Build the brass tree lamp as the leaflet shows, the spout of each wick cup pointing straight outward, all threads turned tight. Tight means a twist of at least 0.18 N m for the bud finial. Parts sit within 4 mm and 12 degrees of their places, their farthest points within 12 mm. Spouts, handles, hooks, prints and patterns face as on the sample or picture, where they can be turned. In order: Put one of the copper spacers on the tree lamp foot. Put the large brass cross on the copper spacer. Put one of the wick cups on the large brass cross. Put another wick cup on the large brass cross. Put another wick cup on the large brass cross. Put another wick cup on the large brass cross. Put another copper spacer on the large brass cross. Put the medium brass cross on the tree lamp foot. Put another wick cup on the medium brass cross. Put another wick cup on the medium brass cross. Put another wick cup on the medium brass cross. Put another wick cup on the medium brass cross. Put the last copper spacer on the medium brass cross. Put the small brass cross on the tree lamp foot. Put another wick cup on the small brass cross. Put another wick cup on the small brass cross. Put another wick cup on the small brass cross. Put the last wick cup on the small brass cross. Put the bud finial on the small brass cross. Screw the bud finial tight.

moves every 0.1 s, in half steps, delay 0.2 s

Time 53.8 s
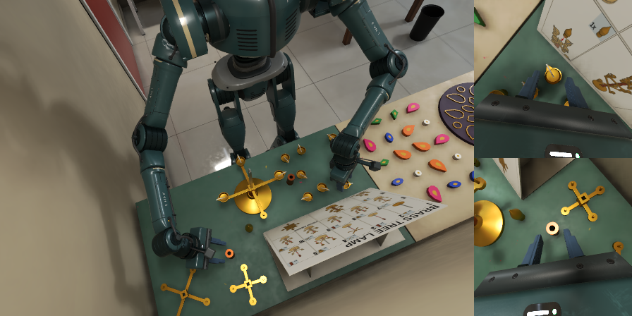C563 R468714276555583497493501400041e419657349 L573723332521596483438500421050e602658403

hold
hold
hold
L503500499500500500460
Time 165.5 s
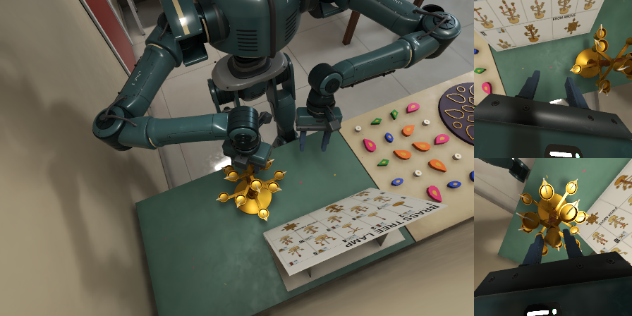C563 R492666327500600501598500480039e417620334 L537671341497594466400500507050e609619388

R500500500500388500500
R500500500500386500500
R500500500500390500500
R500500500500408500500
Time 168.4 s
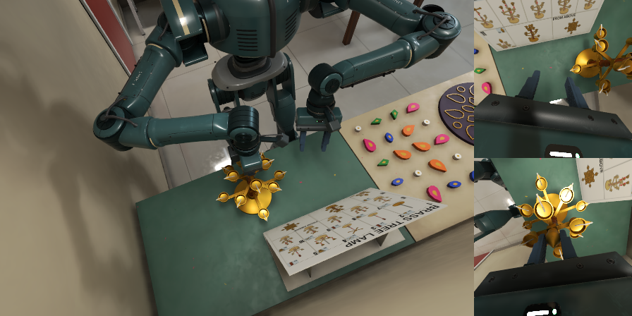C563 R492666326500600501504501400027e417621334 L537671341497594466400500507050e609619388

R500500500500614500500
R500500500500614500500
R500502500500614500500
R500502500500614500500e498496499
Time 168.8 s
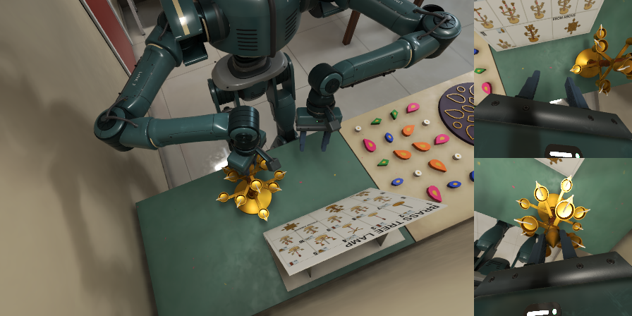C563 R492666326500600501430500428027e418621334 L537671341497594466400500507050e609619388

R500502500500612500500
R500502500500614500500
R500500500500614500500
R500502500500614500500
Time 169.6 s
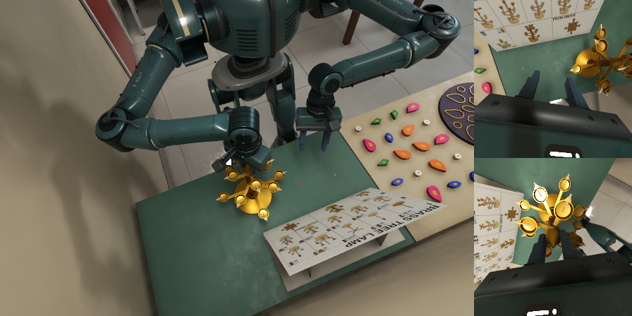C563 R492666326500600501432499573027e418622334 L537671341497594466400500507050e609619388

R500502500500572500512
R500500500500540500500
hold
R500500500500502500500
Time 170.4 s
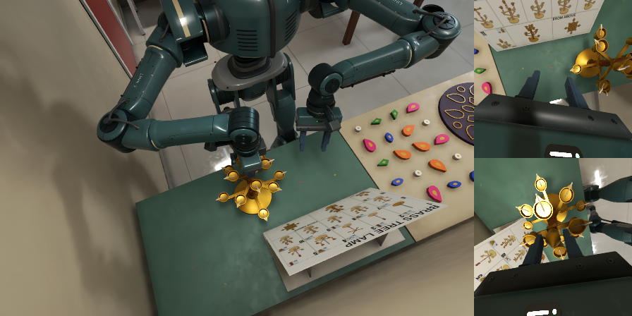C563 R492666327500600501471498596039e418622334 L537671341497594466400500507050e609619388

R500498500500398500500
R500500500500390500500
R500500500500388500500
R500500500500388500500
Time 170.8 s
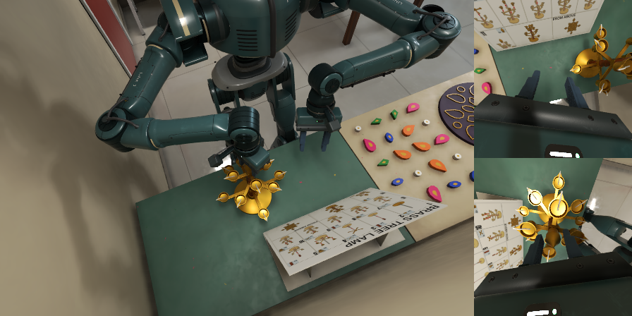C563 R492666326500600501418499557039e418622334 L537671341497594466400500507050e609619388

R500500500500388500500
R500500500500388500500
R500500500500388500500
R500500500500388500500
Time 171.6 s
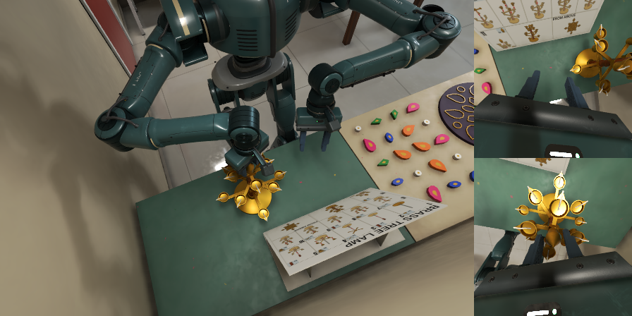C563 R492666326500600501445500417039e418620334 L537671341497594466400500507050e609619388

R501500498501388498500
R500500500500388500500
R502500501500388500500
R502500501500388500500e498492499
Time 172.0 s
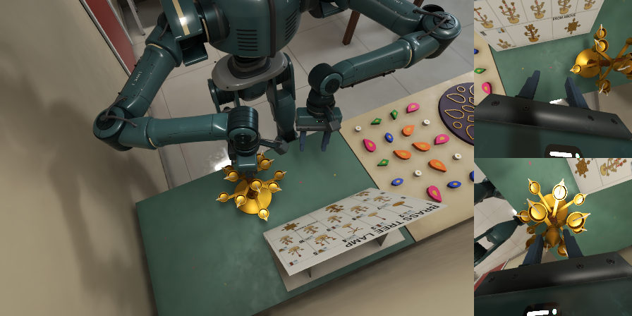C563 R492666326500600501521501402039e417621334 L537671341497594466400500507050e609619388

R500500500500388500500
R498500499500388500500
R500500500500388500500
R500500500500386500500
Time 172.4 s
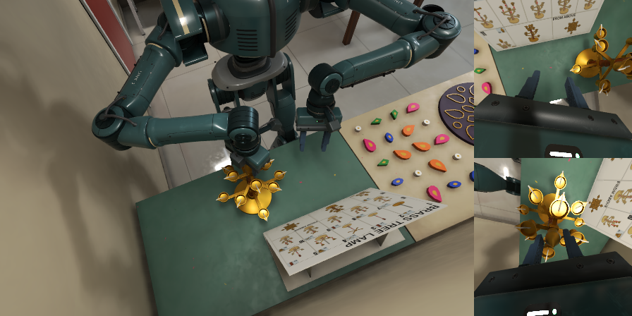C563 R492666326501600501585500447039e417619334 L537671341497594466400500507050e609619388

R500500500500386500500
R500500500500388500500
R500500500500388500500
R500500500500388500500
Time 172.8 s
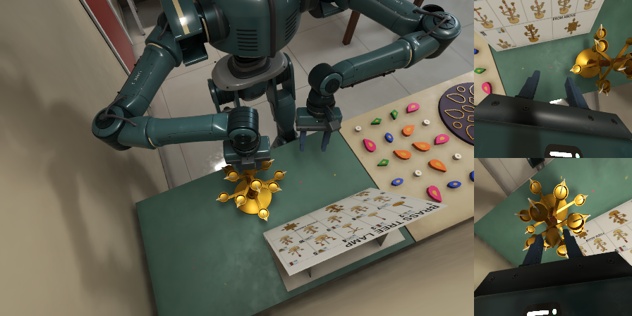C563 R492666326501600501597499524039e417620334 L537671341497594466400500507050e609619388

R500500500500390500500
R500500500500408500500e503494499
R500500500500430500461
R500500500498460499500
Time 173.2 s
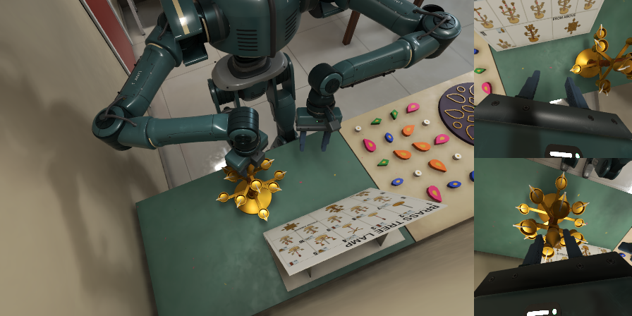C563 R492666326500600502555498584039e417619334 L537671341497594466400500507050e609619388

R500500500498484499500
hold
hold
hold
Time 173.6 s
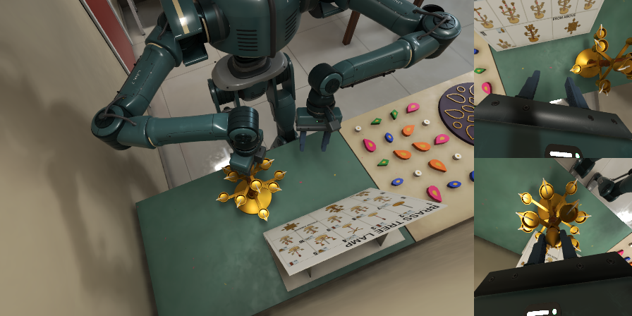C563 R492666326500600501539499592027e417619334 L537671341497594466400500507050e609619388

hold
R500502500500528500500
R500502500500558500500
R500502500500584500500
R500502500500602500500
R500502500502612501500e500500500
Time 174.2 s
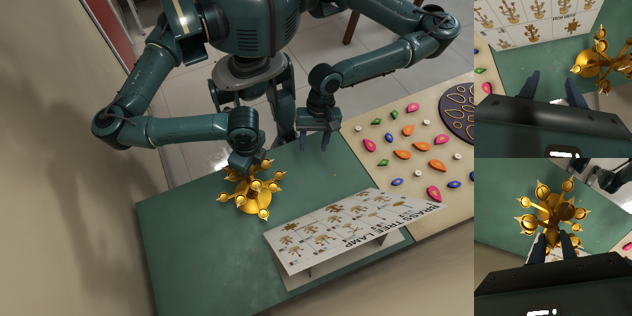C563 R492666326500600501561499579027e417619334 L537671341497594466400500507050e609619388

R500502500502614501500
R500502500500614500500
R500502500500614500500
R500502500500614500500
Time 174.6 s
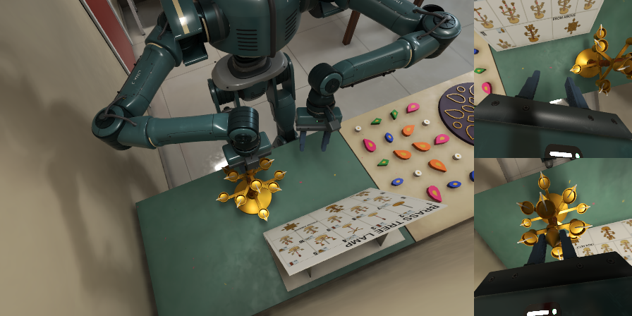C563 R492666326500600501599500512027e417620334 L537671341497594466400500507050e609619388

R500502500500614500500e500500500
R500502500500614500500
R500502500500614500500
R500502500500614500500
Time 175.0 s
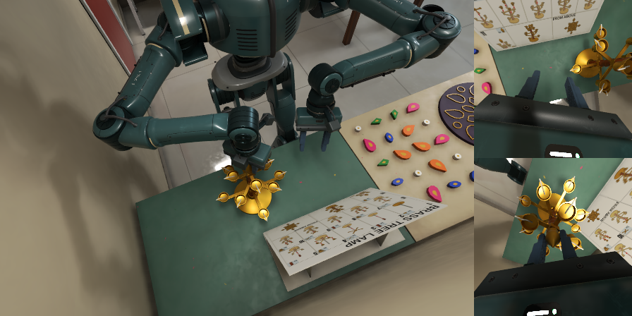C563 R492666326500600501577500437027e417620334 L537671341497594466400500507050e609619388

R500502500500612500500
R502502501500614500500e498498499
R502502501500614500500
R500502500500614500500
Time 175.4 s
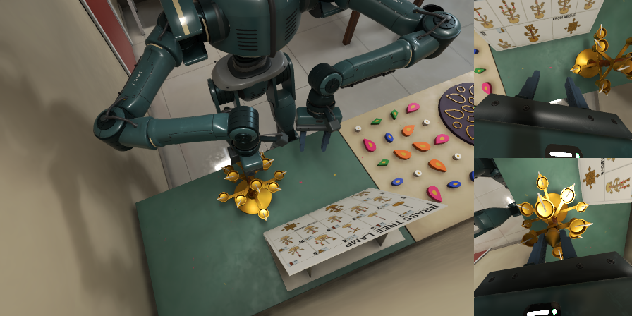C563 R492666326500600501508501400027e417620334 L537671341497594466400500507050e609619388

R500502500500614500500
R500502500500614500500
R500502500500614500500
R500502500500614500500
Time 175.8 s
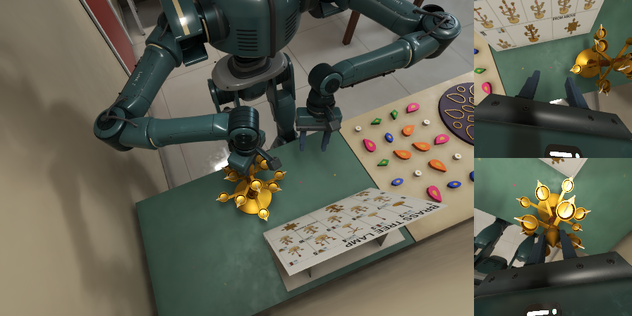C563 R492666327500600501433500426027e418621334 L537671341497594466400500507050e609619388

R500502500500614500500e500498500
R500502500500612500500
R500502500500614500500
R500502500500614500500
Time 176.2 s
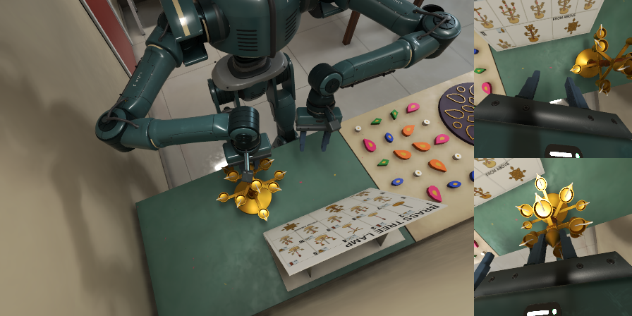C563 R492666327500600501400500497027e418621334 L537671341497594466400500507050e609619388

R500502500500614500500
R500502500500614500500
R500502500500610500500
R500502500500594500500e500498500
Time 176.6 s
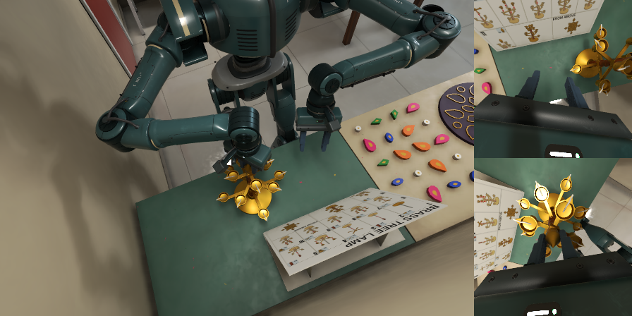C563 R492666327500600501429499570027e418622334 L537671341497594466400500507050e609619388

R500502500500570500512
R500502500500540500500
hold
hold
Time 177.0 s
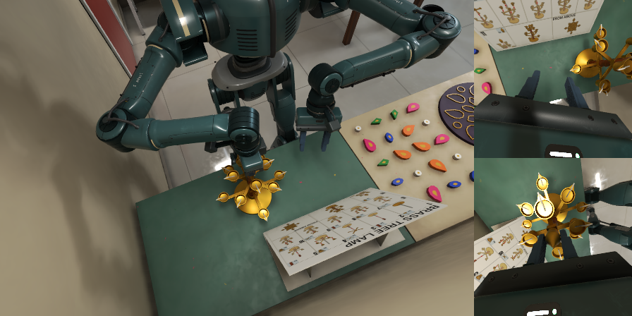C563 R492666327500600501481499598037e418622334 L537671341497594466400500507050e609619388

R500500500500496500500
R500498500500474500500
R500498500500446500500
R500498500500418500500
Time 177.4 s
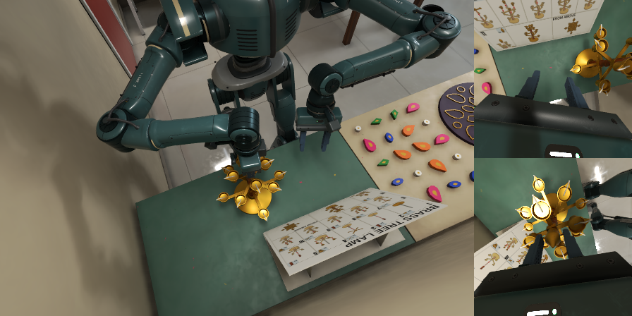C563 R492666327500600501482499598039e418622334 L537671341497594466400500507050e609619388

R500500500500400500500
R500500500500390500500
R501500498500390500500
R500500500500390500500
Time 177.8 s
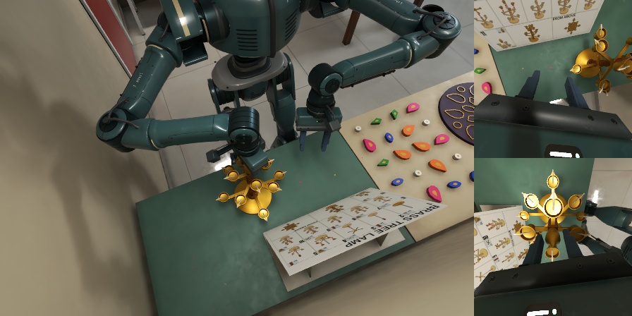C563 R492666327500600501429499570039e418622334 L537671341497594466400500507050e609619388

R500500500500388500500
R500500500500388500500
R500500500500390500500e498490499
R500500500500390500500
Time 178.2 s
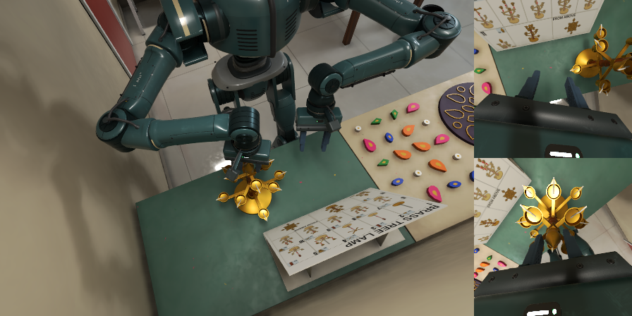C563 R492666327499600501400500498039e418622334 L537671341497594466400500507050e609619388

R500500500500388500500
R500500500501388498500
R500500500501388498500
R500500500500388500500
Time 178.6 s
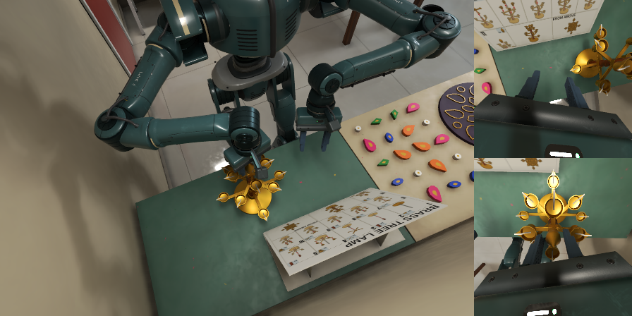C563 R492666326499600501431500428039e418621334 L537671341497594466400500507050e609619388

R500500500500390500500
R500500500500390500500
R500500500500388500500
R500500500500388500500
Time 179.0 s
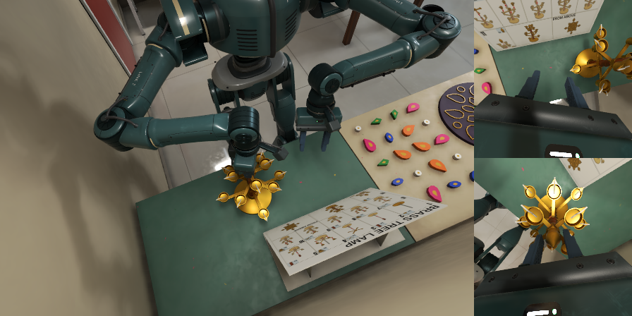C563 R492666326500600501502501400039e417621334 L537671341497594466400500507050e609619388

R500500500500388500500
R500500500500390500500e498490499
R500500500500390500500
R500500500500390500500
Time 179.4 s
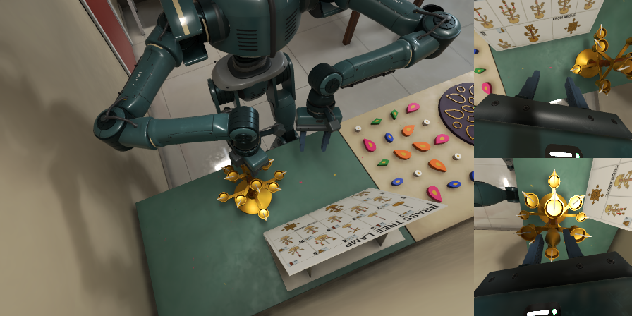C563 R492666326500600501573500432039e417620334 L537671341497594466400500507050e609619388

R500500500500388500500
R500500500500388500500
R500500500500388500500
R500500500500390500500
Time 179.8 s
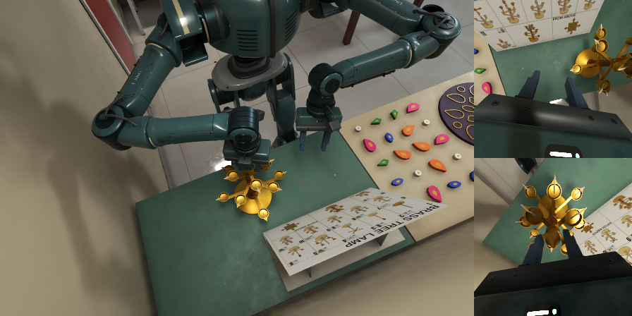C563 R492666326500600501600500504039e417619334 L537671341497594466400500507050e609619388

R500500500500392500500
R500500500500410500500
R500500500500432500461
R500500500500460500500
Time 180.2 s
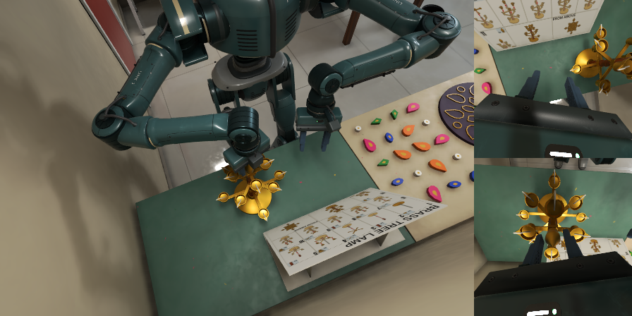C563 R492666326500600501569499572039e417619334 L537671341497594466400500507050e609619388

R500500500500482500500
hold
hold
hold
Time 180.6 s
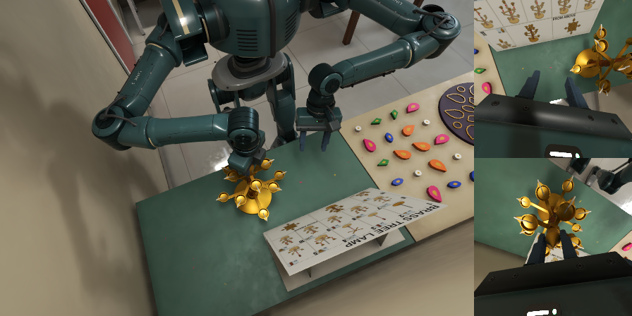C563 R492666326500600501549499587027e417619334 L537671341497594466400500507050e609619388

hold
R500502500500528500500
R500502500500556500500
R500502500500582500500e500496500
R500502500500600500500
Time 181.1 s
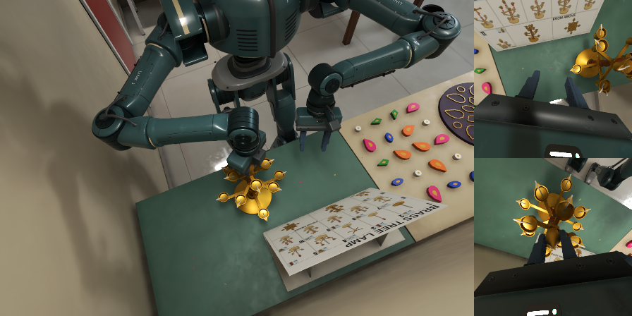C563 R492666326500600501564499577027e417620334 L537671341497594466400500507050e609619388

R500502500500608500500
R500502500500610500500
R500502500500610500500
R500502500500612500500
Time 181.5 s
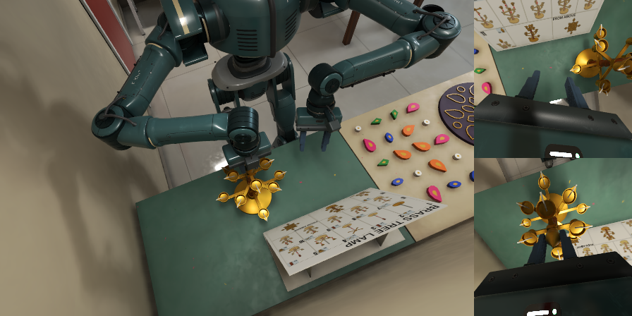C563 R492666326501600501599499514027e417620334 L537671341497594466400500507050e609619388

R500502500500612500500e500500500
R500502500500610500500
R500502500500610500500
R500502500500612500500
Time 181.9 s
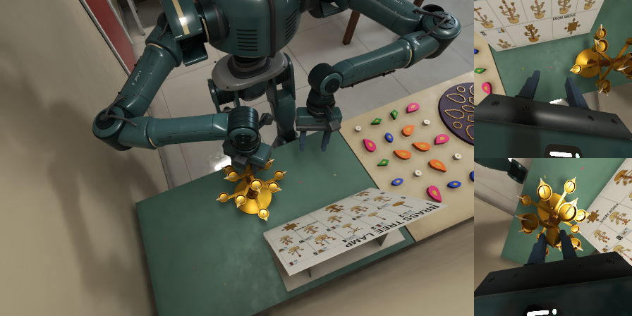C563 R492666326500600501579500439027e417620334 L537671341497594466400500507050e609619388

R500502500500612500500
R500502500500610500500e500500500
R500502500500610500500
R500502500500612500500
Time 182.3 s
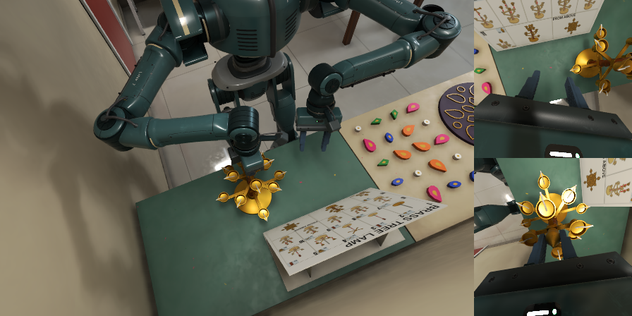C563 R492666326500600500513500401027e417621334 L537671341497594466400500507050e609619388

R500502500500612500500
R500502500500612500500
R500502500500612500500e498496499
R500502500500610500500
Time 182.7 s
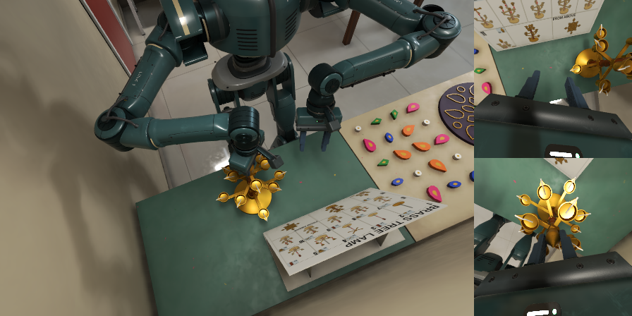C563 R492666326500600501438500421027e418621334 L537671341497594466400500507050e609619388

R500502500500610500500
R500502500500612500500
R500502500500612500500
R500502500500612500500
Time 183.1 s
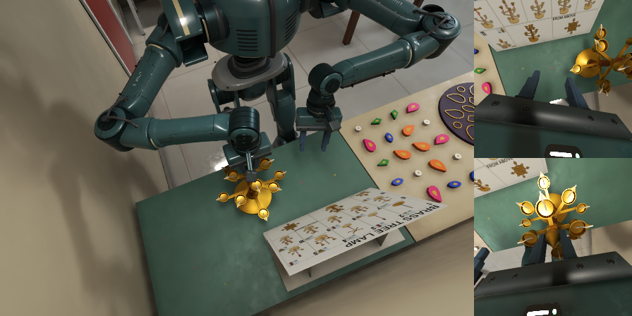C563 R492666327499600501401500488027e418621334 L537671341497594466400500507050e609619388

R500502500500610500500
R500502500500610500500
R500502500500610500500
R500502500500608500500
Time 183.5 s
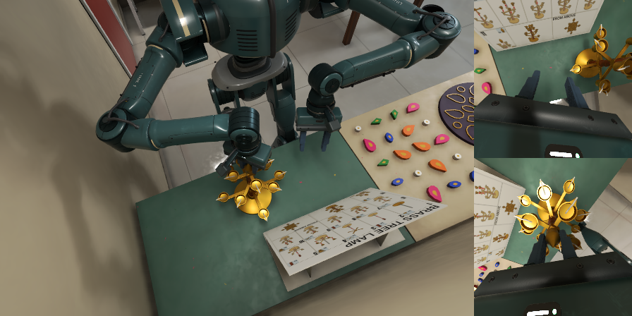C563 R492666327500600501421499562027e418622334 L537671341497594466400500507050e609619388

R500502500500592500500e500496500
R500502500500570500512
R500502500500540500500
hold
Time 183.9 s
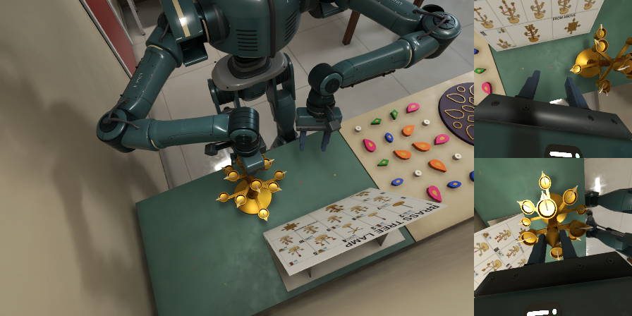C563 R492666327500600502475498597032e418622334 L537671341497594466400500507050e609619388

hold
R500500500500496500500
R500498500500474500500
R500498500500446500500
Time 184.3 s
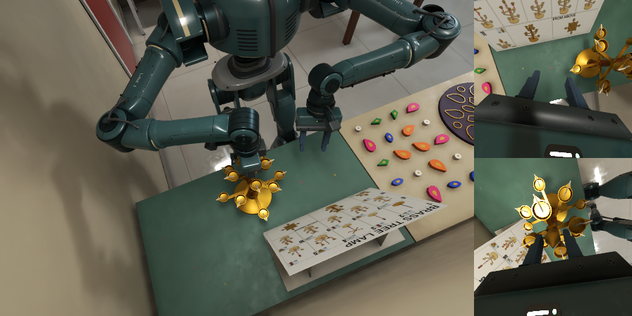C563 R492667327500600502481498598039e418622334 L537671341497594466400500507050e609619388

R501498498500418500500
R501500498500400500500
R500500500498392499500
R500500500498390499500
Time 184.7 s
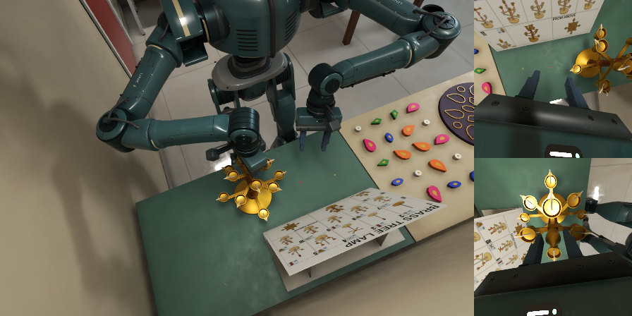C563 R492666326500600502434499575039e418622334 L537671341497594466400500507050e609619388

R500500500500388500500
R500500500500388500500
R500500500500390500500
R500500500500390500500
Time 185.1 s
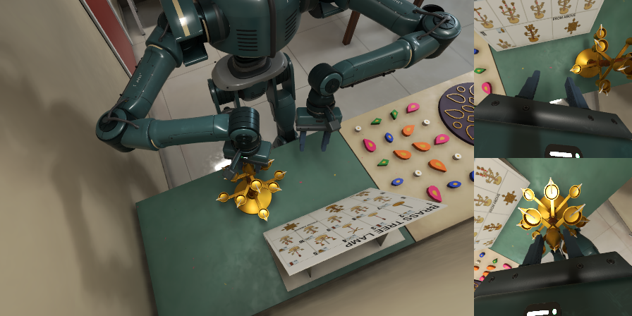C563 R492666326500600501400500506039e418622334 L537671341497594466400500507050e609619388

R500500500500388500500e498490499
R500500500500388500500
R500500500500390500500
R500500500500390500500
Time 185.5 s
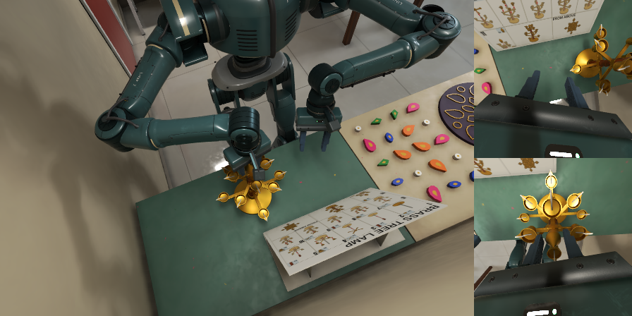C563 R492666326500600501425500433039e418621334 L537671341497594466400500507050e609619388

R500500500500388500500
R500500500500388500500
R500500500500390500500
R500500500500390500500
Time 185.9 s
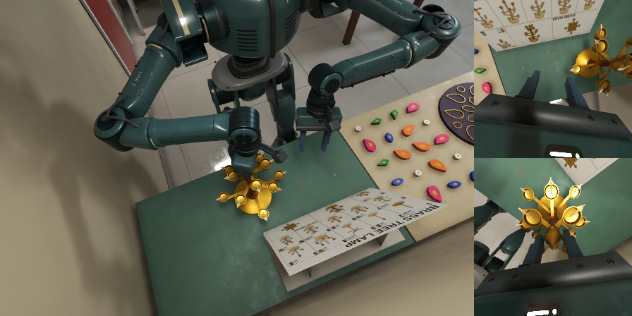C563 R492666326500600501495501400039e418621334 L537671341497594466400500507050e609619388

R500500500500390500500
R500500500500388500500
R500500500500388500500
R500500500500390500500e496492501
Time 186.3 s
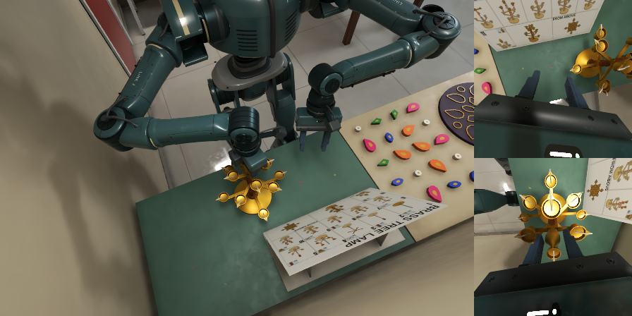C563 R492666326500600501567500426039e417620334 L537671341497594466400500507050e609619388

R500500500500390500500
R500500500500388500500
R500502500502388501500
R500500500502388501500
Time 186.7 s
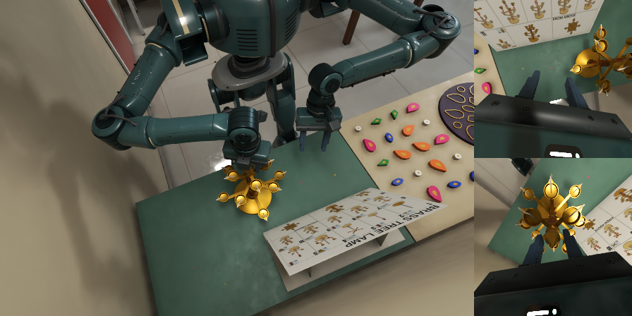C563 R492666326500600501600500495039e417619334 L537671341497594466400500507050e609619388

R500500500500390500500
R500500500498394499500
R500500500500410500500
R499500502500430500461
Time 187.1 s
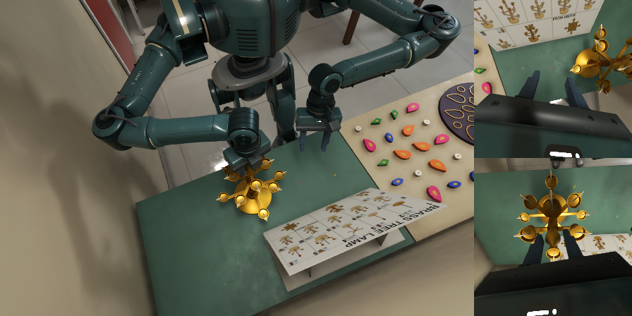C563 R492666326500600501575499567039e417619334 L537671341497594466400500507050e609619388

R500500500500460500500
R500500500500484500500
hold
hold
